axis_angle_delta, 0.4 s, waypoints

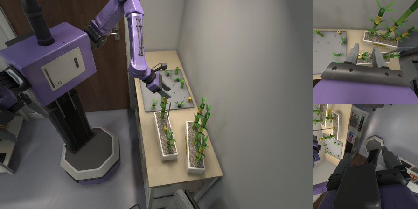R 401 -292 526, 14 26 -95, -17 -94 -28, 94. L 549 252 306, 58 40 -71, 57 -82 0, 41. Base. Camera 856 -340 1014, -33 54 -77, 81 59 6

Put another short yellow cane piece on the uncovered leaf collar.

right position: 0.1 0.0 0.0; rotation: -0.96 0.22 -0.18 0.1
left position: 1.9 13.4 -8.9; rotation: 0.05 0.00 -1.00 6.1
base: 0.0 0.0 0.0
